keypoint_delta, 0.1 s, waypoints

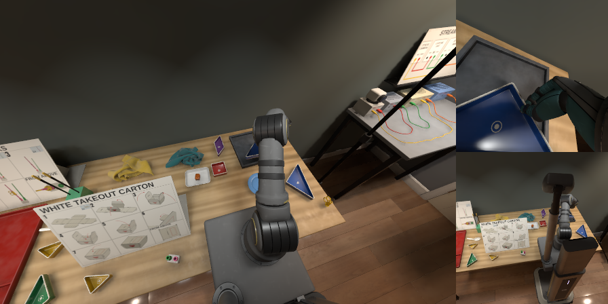R 215 673 587, -18 95 -25, 13 27 95, 0, tips 17 33 104, 17 44 105, 4 41 104. Base. Camera 748, 0 79 61, 100 0 0

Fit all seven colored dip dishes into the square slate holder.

R495507498506502500506502500t497532481i498481489m500492495 B501500500
